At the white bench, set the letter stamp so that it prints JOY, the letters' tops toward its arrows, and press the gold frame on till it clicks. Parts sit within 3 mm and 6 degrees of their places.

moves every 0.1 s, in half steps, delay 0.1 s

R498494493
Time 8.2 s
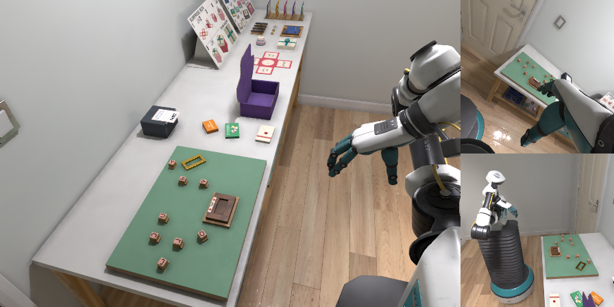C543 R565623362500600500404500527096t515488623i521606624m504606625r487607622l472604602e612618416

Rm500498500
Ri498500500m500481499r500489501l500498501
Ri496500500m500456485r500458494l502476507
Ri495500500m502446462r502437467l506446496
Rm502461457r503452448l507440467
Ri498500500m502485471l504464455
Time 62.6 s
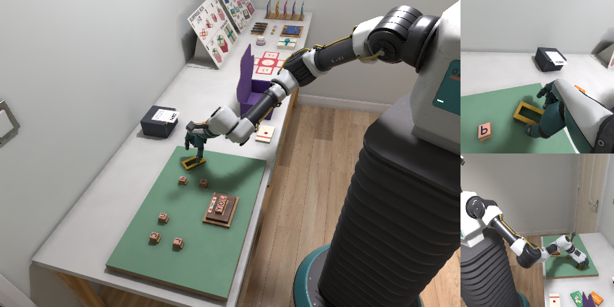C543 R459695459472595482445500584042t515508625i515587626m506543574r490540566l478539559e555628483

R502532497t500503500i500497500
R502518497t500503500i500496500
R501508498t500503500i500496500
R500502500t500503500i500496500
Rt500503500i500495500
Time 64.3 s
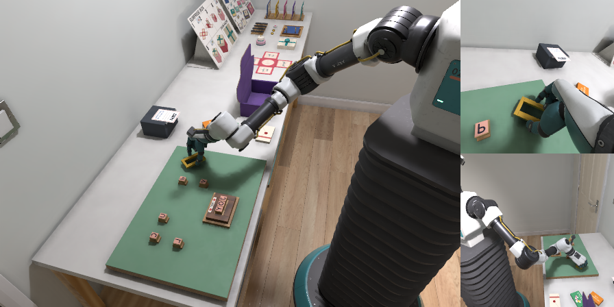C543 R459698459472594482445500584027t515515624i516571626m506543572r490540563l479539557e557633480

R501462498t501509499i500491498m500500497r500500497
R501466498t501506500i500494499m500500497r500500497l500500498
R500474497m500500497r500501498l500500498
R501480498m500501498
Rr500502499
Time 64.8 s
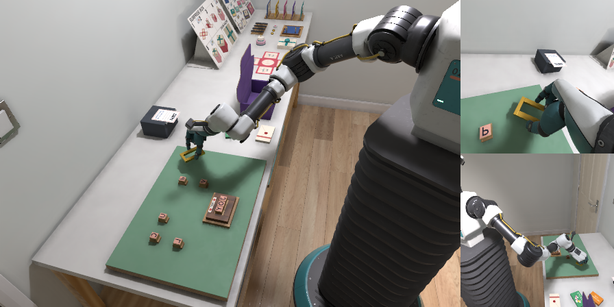C543 R459691459472594482445500584028t515515625i515571626m506543567r490540559l479540554e554624486

hold
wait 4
R500496497
hold
hold
hold
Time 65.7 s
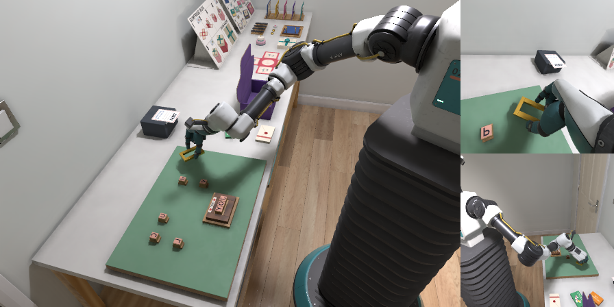C543 R459690458473595482445500584028t515515625i515571626m506544566r490542559l479540553e553623486

R513490477500492500500
R523484453500484500500
R536476427500472500500
R543472410500466500500
R550474397500460500500
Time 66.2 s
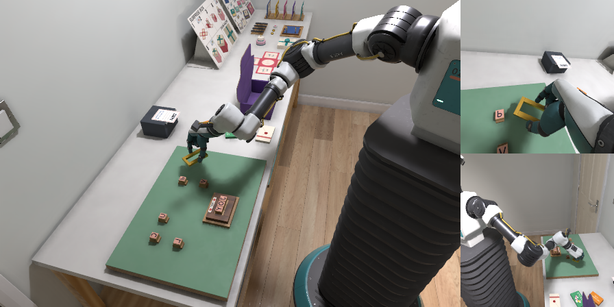C543 R463688449475595479435500576028t515515625i515571626m506544566r490542559l479540553e554621488

R551480393500460500500t501507499r500500501l500500501
R551490390500460500500t501509499i500493499r499500500l500501500
R551500390500460500500t501507499i500494499
R551510390498458499500
R549516392500460500500t500506499
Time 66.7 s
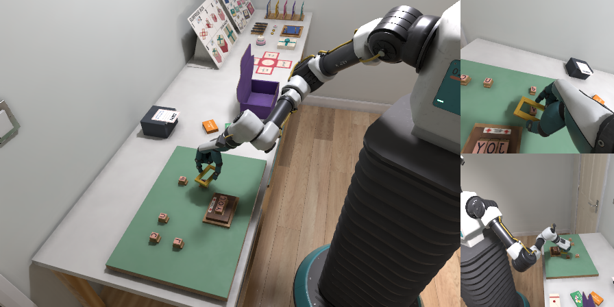C543 R476685423483595472414500551028t516515625i515572626m506544566r489542559l478541553e561633483

R542518404500464500500r501500500l501499501
R536520422500470500500
R523516450500480500500t500507499
R515512471498490499500
R505506486t500506500m500500501
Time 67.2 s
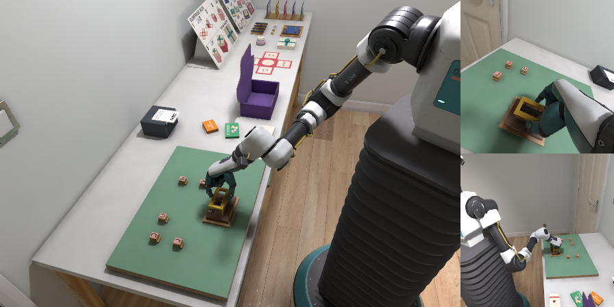C543 R485690405491595469404500528028t515515624i515572626m506544566r490542559l479540554e573650467

hold
hold
hold
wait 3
R501498498502498501500
R501504498
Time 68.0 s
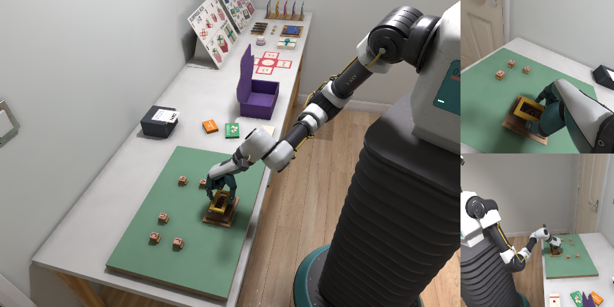C543 R485691404491595469404500527028t515515625i515572626m506544567r490542559l479540554e574651466

R503508500
R501510498502500501500
R501510498
R501510498
R501510498
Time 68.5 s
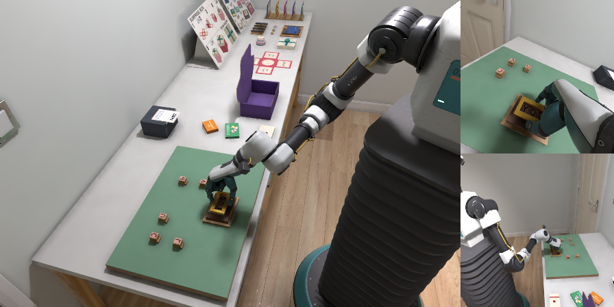C543 R485694404491595470404499527028t515515625i515572626m506544567r490542559l479540554e575652465

R501510498
R501510498
R501508498
R501504498
hold
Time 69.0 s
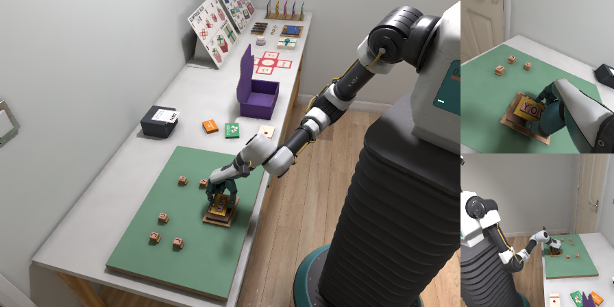C543 R485696404491595470404499527028t515515625i515572626m506544567r490542559l479540554e576653464

hold
Rt500505499i501496499
Rt500501500i500499500
Rt500499500i500501500
R501496498t500496500i500503500
Rt500495500i500506500
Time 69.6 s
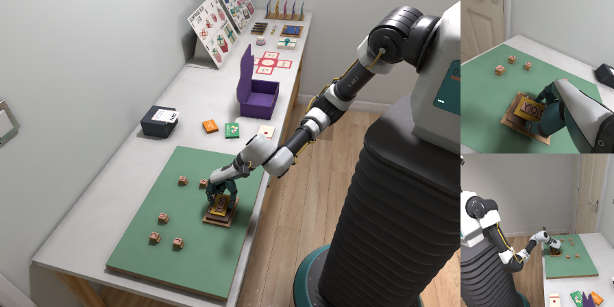C543 R485697404491595470404499527030t515514625i515573626m506544567r490542559l479540554e576653464

R501494498t500494500i500510500m500499503r500500502l500500502
R501488498t500500499i500507500m500499505r499500503l500499504
R501482498t500502500m500500505r499501503l500499504
R501484498m500500504r500500502
R502488497i500499499r500500502l500500502
